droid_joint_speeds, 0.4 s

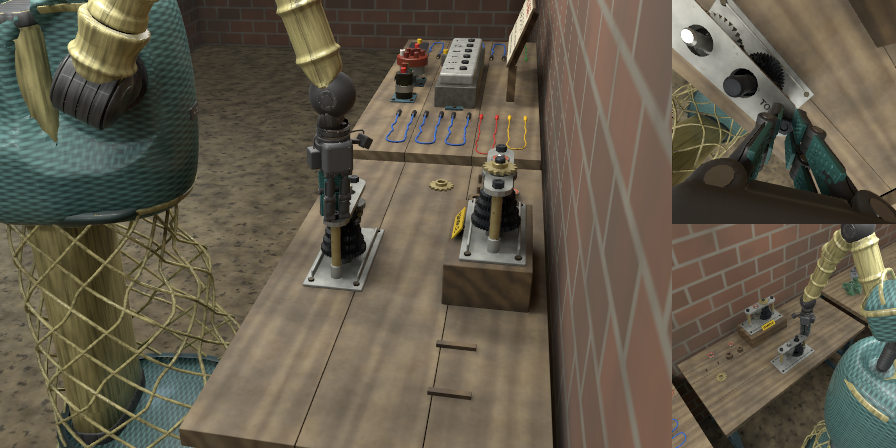R joints 152 1 -5 133 5 -20 149, 536 -260 162, -1 1 -100, 36 -93 -1, 15. Torso joints 646. Base. Camera 663 -1577 784, -9 89 -44, 100 8 -3

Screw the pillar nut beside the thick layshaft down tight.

[0.00, -0.01, -0.02, -0.01, -0.01, 0.01, -0.01, 1.00, 0.000, 0.000, 0.000, 0.002]
